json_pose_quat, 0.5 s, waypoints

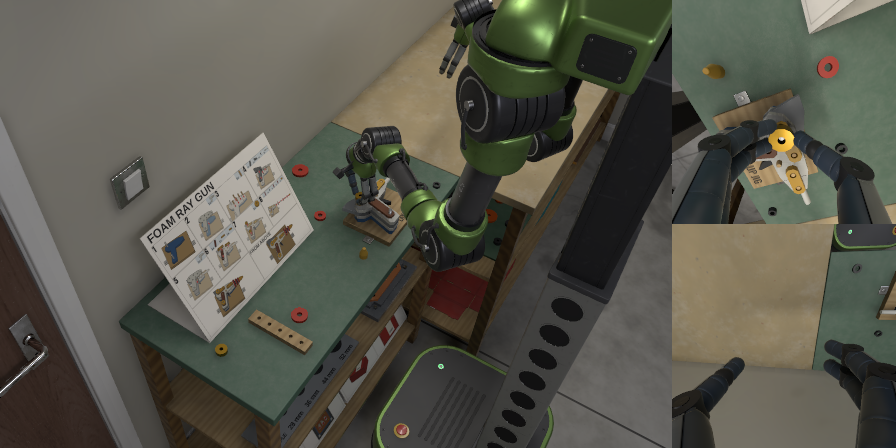R 421 -459 298, 23 -11 -97, -7 99 -13, 86, tips 0 -52 145, 12 52 147, -12 51 146. L 459 -48 96, -1 0 -100, 91 -42 -1, 18, tips 0 18 145, 12 -16 146, -12 -18 146. Base. Camera -116 1025 1281, 35 -59 -73, -84 -54 3
{"right": {"position": [0.421, -0.459, 0.298], "rotation": [0.115, -0.044, 0.991, -0.059], "gripper": 0.086, "thumb": [0.000, -0.052, 0.145], "index": [0.012, 0.052, 0.147], "middle": [-0.012, 0.051, 0.146]}, "left": {"position": [0.459, -0.048, 0.096], "rotation": [0.004, -0.842, -0.539, 0.006], "gripper": 0.018, "thumb": [0.000, 0.018, 0.145], "index": [0.012, -0.016, 0.146], "middle": [-0.012, -0.018, 0.146]}, "base": [0.000, 0.000, 0.000]}

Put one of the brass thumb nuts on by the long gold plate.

{"right": {"position": [0.421, -0.459, 0.297], "gripper": 0.087, "index": [0.012, 0.051, 0.147]}, "left": {"position": [0.458, -0.049, 0.095], "rotation": [0.003, -0.842, -0.539, 0.007], "gripper": 0.033, "thumb": [0.000, 0.025, 0.145], "index": [0.012, -0.025, 0.146], "middle": [-0.012, -0.025, 0.146]}}
